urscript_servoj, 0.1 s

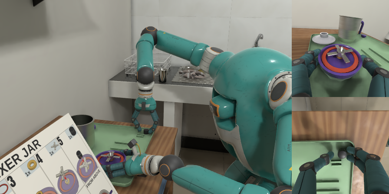R joints 123 73 -106 128 -87 64 103, 400 -184 24, 0 1 -100, -90 43 0, 31, tips 0 -25 145, 12 24 146, -12 23 146. L joints 52 56 -42 110 -136 16 -71, 574 57 38, 61 -75 -26, -76 -65 7, 96, tips 0 58 146, 12 -56 147, -12 -54 147. Torso joints 406. Base. Camera 669 868 533, -24 -92 -32, -97 25 0
servoj([2.1500, 1.2739, -1.8586, 2.2358, -1.5166, 1.1241, 1.7965]) # right
rq_move(192) # right
set_thumb([0.000, -0.025, 0.145]) # right
set_index([0.012, 0.024, 0.146]) # right
set_middle([-0.012, 0.023, 0.146]) # right
servoj([0.9076, 0.9741, -0.7313, 1.9275, -2.3696, 0.2842, -1.2450]) # left
rq_move(62) # left
set_thumb([0.000, 0.058, 0.146]) # left
set_index([0.012, -0.056, 0.147]) # left
set_middle([-0.012, -0.054, 0.147]) # left
set_torso([0.406])
set_base([0.000, 0.000, 0.0000])

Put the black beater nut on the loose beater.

servoj([2.1508, 1.2726, -1.8575, 2.2427, -1.5193, 1.1248, 1.8043]) # right
servoj([0.9077, 0.9759, -0.7346, 1.9285, -2.3678, 0.2846, -1.2458]) # left
rq_move(92) # left
set_thumb([0.000, 0.032, 0.146]) # left
set_index([0.012, -0.032, 0.147]) # left
set_middle([-0.012, -0.034, 0.146]) # left
